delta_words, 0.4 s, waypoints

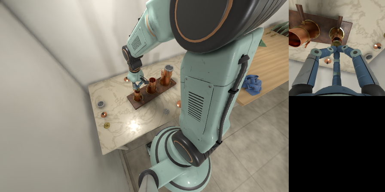R -51 518 386, 0 100 -1, -96 0 -27, 2, tips 0 -9 146, 8 4 147, -8 4 147. Base. Camera 701, 0 86 51, 100 0 0

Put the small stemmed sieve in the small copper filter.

R left 1 down 6 close 2t500504498i491497496m509497496 B500500500
